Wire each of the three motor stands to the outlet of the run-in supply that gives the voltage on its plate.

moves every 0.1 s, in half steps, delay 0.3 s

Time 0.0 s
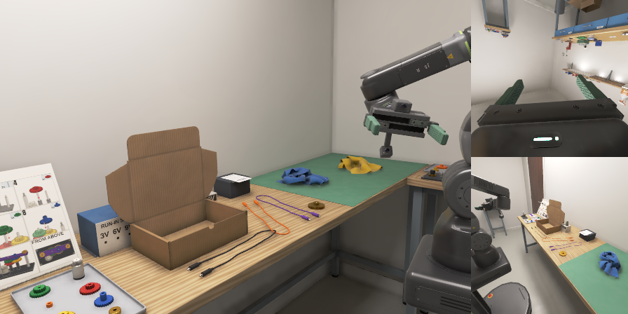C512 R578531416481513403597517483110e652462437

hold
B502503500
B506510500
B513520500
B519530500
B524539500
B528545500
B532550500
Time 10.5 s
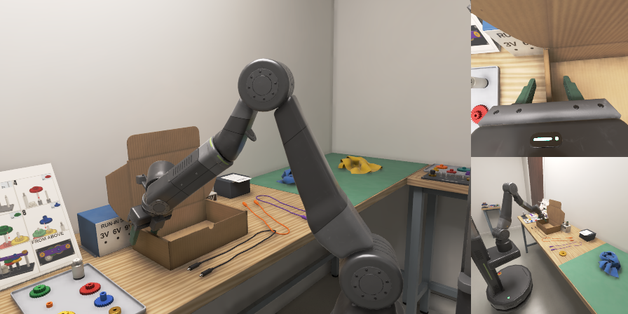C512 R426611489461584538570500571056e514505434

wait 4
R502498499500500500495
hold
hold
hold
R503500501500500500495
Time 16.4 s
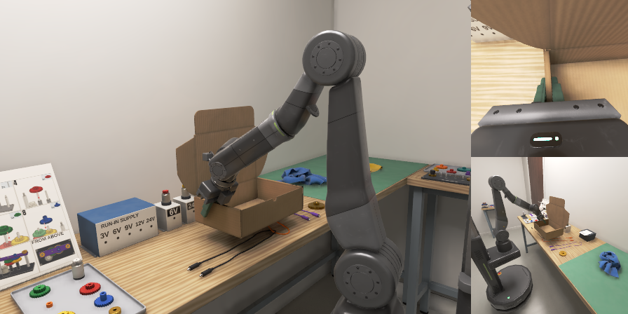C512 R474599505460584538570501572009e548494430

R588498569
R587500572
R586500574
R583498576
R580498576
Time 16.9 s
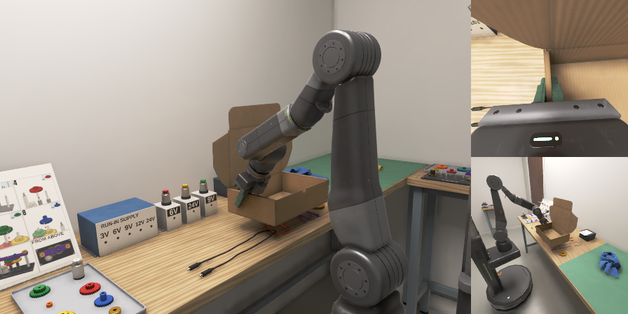C512 R499599523460584538570501572009e553494433

R580498576
R580498576
R578500577
R578500577
R578498577
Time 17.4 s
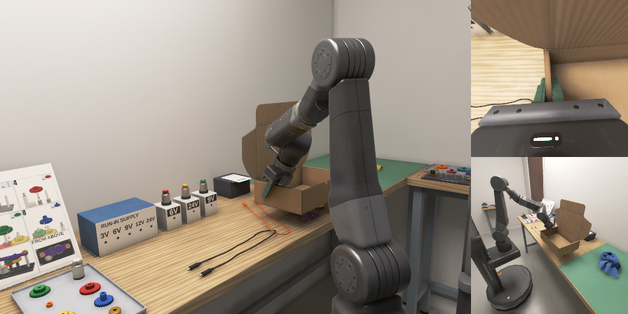C512 R522599544460584538570501572009e555496446

R579498574
R579498574
R577498575
R577498575
R577498575
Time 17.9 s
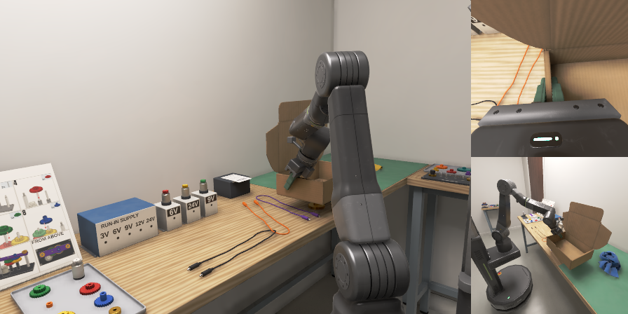C512 R544599565461584538570501572009e559502463

R577500575
R574502573
R565510566
R556520555
R543532542
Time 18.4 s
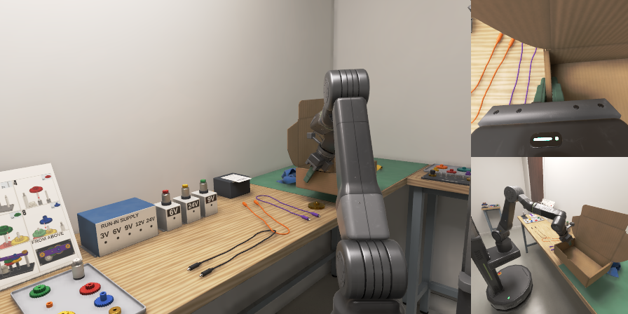C512 R565599587461584538570500572009e568512481

R531540528
R517542518
R509538507
R504526502
R502518499
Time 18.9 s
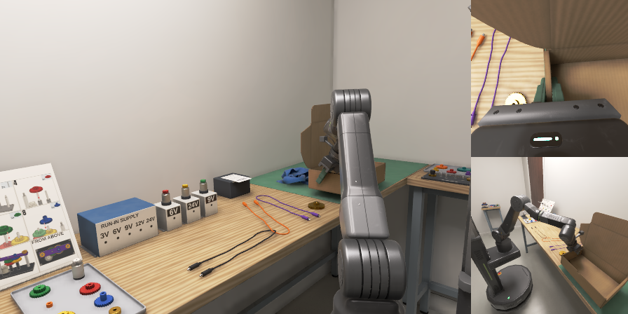C512 R579607601461584538570500572009e575524495

R501508497
R501504497
hold
hold
R499504498498500501521
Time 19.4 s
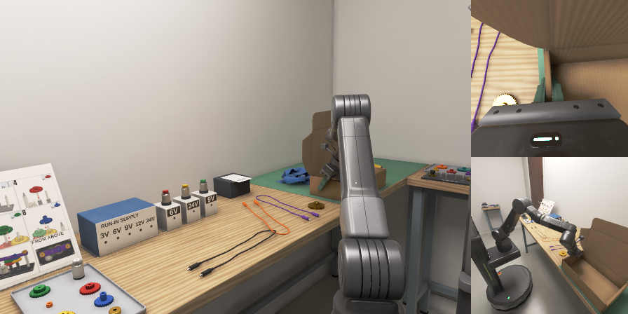C512 R581613602461584539570499572009e576527498

hold
hold
hold
hold
hold
R501492495
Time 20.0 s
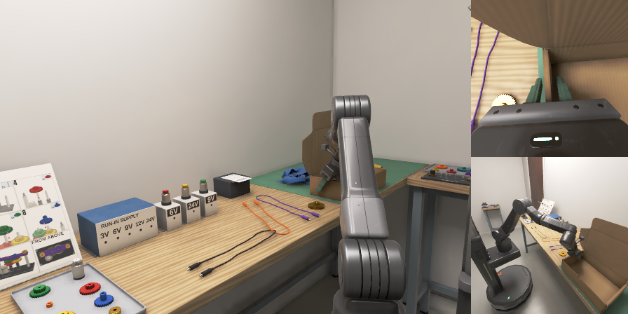C512 R581614602461584538570500571030e576527498

R505478492
R509462488
R512448486
R514434480
R513420476
